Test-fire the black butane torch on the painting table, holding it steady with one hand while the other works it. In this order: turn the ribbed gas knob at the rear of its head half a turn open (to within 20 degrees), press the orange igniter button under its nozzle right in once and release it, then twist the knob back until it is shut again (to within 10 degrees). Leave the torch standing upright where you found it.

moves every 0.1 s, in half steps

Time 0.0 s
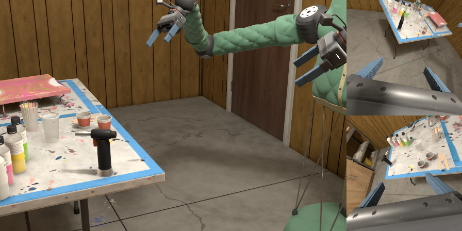C520 R482577664449563441443527578110e540606801 L578574539429565527519481596110e694635498

R502498501 L502498501
Re497490501
R502496501e498468512
Re500458518
Re502456519
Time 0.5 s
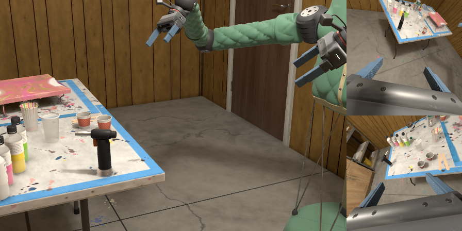C520 R482577664449563441443526578110e540600804 L578574539429565527519481596110e694635498

Re501454516
Re501456516
Re502460514
Re503462513
Re502462510
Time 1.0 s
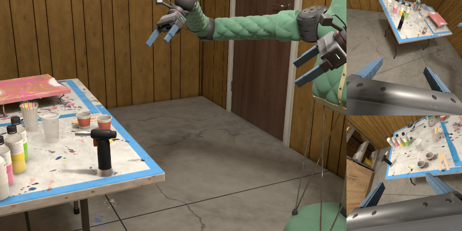C520 R482577664449563441443527578110e541587810 L578574539429565527519481596110e694634498

Re499462506
Re499464506
Re500466504 L502496501
Re502464505
Re502470505
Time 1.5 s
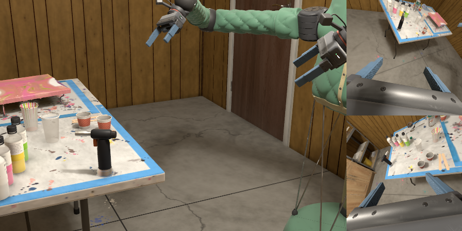C520 R482577664449563441443527578110e543576813 L578574539429565527519481596110e694634498

R504498502
hold
hold
hold
hold
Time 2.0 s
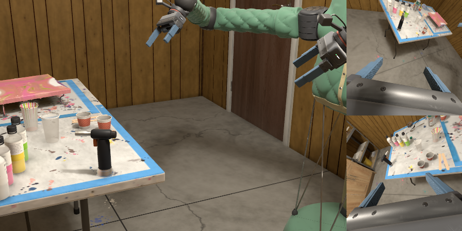C520 R482577664449563441443527578110e543574814 L578574539429565527519481596110e694634498

R491504482486500509500
R477512461473500518500
R464520443464496526500
R458522433457494532497
R456526428456490533500 L502498501
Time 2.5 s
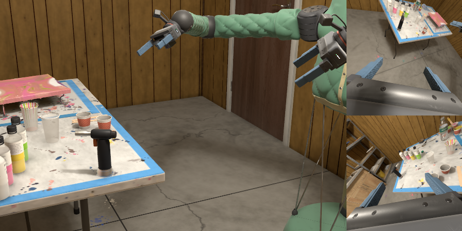C520 R474582651442532425434535567107e542584811 L578574539429565527519481596110e694634498

R457526426457486534493e479582453
R460528425462482534500e477580445
R464528425468478535500e477592432
R464534418473476535491e482626409
R461540414474472536500
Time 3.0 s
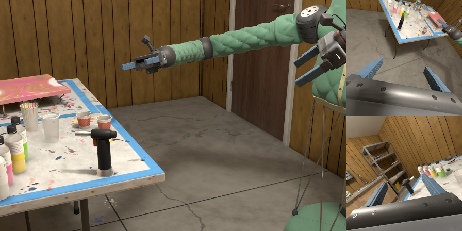C520 R464590631453494412415529544091e537608796 L578574539429565527519481596110e694634498

R458550411482472536493
R457556410492474532500
R459550409500476530495
R465554407508472529500
R467558407518466527500 L504496502
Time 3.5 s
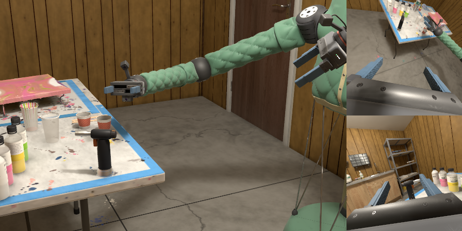C520 R452607604486480403401501514079e531626765 L578574539429565527519481596110e694634498

R471560408528464524500
R477562414536464518500
R481560423543468513500
R485554434548478507500 L503496504
R487550442555490499500
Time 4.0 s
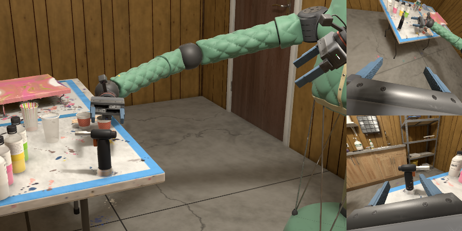C520 R446624581515517403402491483079e517603736 L578575539429565527519481596110e694634498

R491548452558502496500
R491544457556508495500
R495540461551510497500
R499534468542508501500
R501522480528506503500
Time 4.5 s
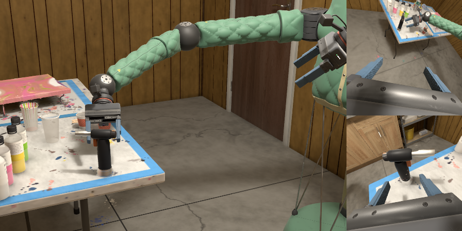C520 R444636570510558419401500487079e513578716 L579575539429565527519481596110e694634498

R502508492
hold
hold
R504496502 L501496503
hold
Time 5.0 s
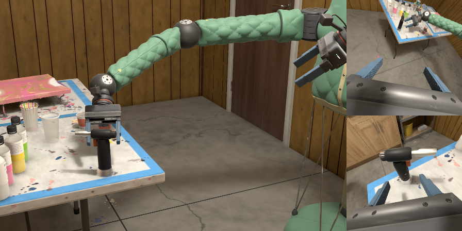C520 R444637569509560420401500488079e513575713 L578574539429565527519481596110e694634498

hold
R503494504
R504494505
L503496504
hold
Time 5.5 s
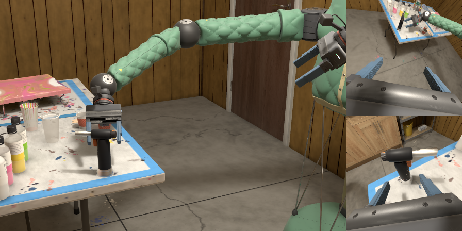C520 R444636570509560420401500488079e513575714 L578574539429565527519481596110e694634498

hold
R503506490
R504520475e510522446
R508530463e511528431
R506532458502500501500e515540424
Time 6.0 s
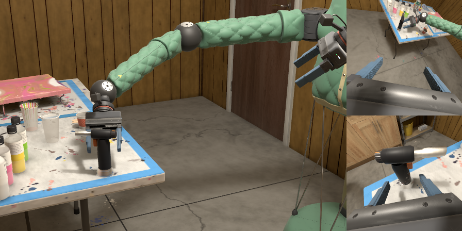C520 R445641564509560420401500488079e514577708 L579574539429565527519481596110e694634498

R507532461e516544425
R508524468
R505514478
R504508484500500500460
R503502495500500500460 L501496503
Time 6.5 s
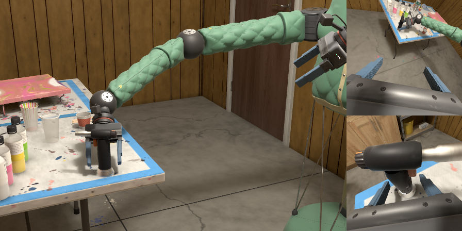C520 R446648556510561421401500488079e516583697 L579574539429565527519481596110e694634498

R503500499500500500460
R503496504500500500460
R503496504500500500460
R501496503500500500461
hold
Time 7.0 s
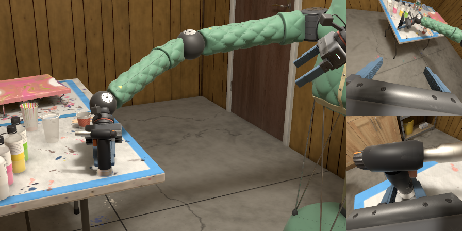C520 R446648556510561421401500488038e516583697 L578574539429565527519481596110e694634498

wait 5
R502496505
hold
hold
R501496503
hold
L498500504497502501500
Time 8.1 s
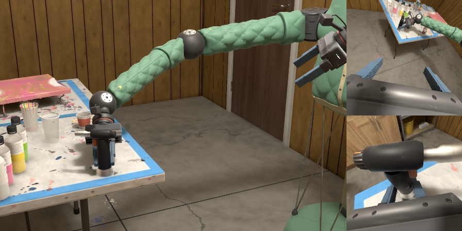C520 R446648556510561421401500488038e516583697 L578574539429565527520482596110e694634498

R504494502 L475514509487510511500
R503490504 L449532516475520523497
R503486504 L425548522462528530500
R503482504 L410554526452534536485
R507482504 L404556529447534538500
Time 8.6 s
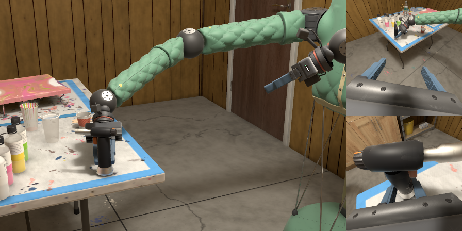C520 R446646556510561421401500488038e516582698 L563585543422556526540513591095e690643503

R509484505 L402560528444530539483
R512488506 L403558526444528539500e471550539
R515492510 L402558528441528539484
R517494511 L401554525440524539500
R518496509 L401554525438520538488
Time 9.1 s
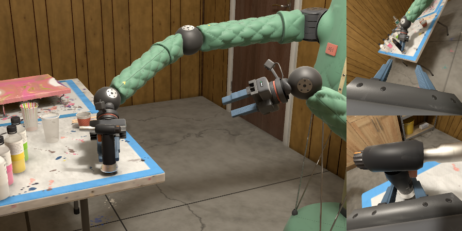C520 R449645557510561421401500488038e515579702 L533603550410538522544575550052e682654512

R519496507 L401550525436516537500
R518496509 L398550524434514536497
R515496510 L398546524433512533500
R513496509 L398544524432510532500
R513496505 L396540523432508532500
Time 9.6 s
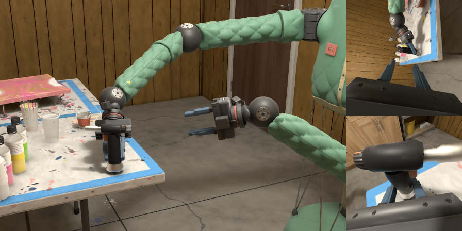C520 R453645559510561421401500488038e514578706 L504617557403520516518598489046e670657517

R511498506 L391538520429504533500
R511498506 L389530519429502533500e414514544
R510498507 L392522518431500529500e410532569
R508496506 L409510514443496522500e419538578
R509494505 L432500510455496517500e433530569
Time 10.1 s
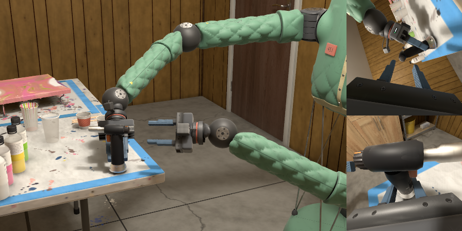C520 R455646560510561421401500488038e514577708 L479624561401503511496578438046e650663530

L464496504475496509500
hold
L501494498
hold
hold
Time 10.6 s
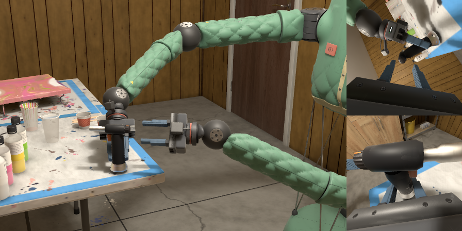C520 R456646560510561421401500488038e514577709 L474624561400500509494571429046e646666536

hold
R503496499 L502494501
R504496497
hold
hold
hold
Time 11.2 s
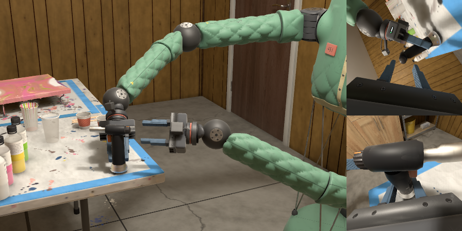C520 R456646559510561421401500488038e514577708 L474624561400500509494571430046e646666536

R501498503 L491496504500500500496
R501502503 L479496505500500500493e471498517
R501506503 L468496506e462504530
R501504503 L463498506500500500496e457504536
L468498506e461502532
